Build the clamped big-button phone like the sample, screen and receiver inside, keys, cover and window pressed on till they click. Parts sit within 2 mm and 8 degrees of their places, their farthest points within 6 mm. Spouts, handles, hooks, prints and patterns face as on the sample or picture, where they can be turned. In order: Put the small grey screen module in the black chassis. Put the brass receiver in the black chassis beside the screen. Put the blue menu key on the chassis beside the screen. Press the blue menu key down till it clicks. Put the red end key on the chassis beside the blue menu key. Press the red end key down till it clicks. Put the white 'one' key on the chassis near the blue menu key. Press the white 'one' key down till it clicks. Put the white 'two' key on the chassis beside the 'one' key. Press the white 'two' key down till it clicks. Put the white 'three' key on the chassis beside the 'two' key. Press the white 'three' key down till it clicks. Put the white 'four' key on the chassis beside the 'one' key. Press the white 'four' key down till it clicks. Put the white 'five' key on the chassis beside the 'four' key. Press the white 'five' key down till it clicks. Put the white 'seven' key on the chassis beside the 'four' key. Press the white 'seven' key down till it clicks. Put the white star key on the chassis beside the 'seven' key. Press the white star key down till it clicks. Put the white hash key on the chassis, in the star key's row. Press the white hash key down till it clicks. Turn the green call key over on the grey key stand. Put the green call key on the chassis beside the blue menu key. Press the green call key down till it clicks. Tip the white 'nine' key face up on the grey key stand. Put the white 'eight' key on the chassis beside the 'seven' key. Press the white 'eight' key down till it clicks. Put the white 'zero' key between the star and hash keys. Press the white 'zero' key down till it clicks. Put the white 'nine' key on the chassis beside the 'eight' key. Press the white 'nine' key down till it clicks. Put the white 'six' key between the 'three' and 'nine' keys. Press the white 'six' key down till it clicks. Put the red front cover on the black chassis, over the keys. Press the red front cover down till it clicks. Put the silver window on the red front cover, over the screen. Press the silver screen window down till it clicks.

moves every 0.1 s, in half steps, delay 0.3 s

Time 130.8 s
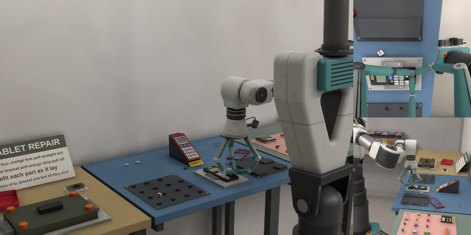C515 R542650617500600500507499400009t500490667i510506668m491505667e625572653

R410526426
R425542435
R452542457
R477534475
R491520491
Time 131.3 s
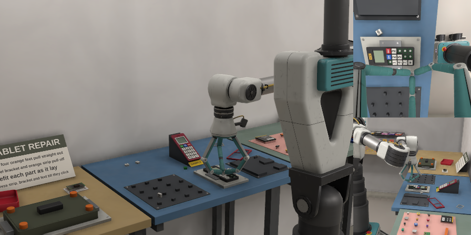C515 R530648607500600500507499400009t500490667i510506668m491505667e608574653

hold
hold
hold
hold
R500502496
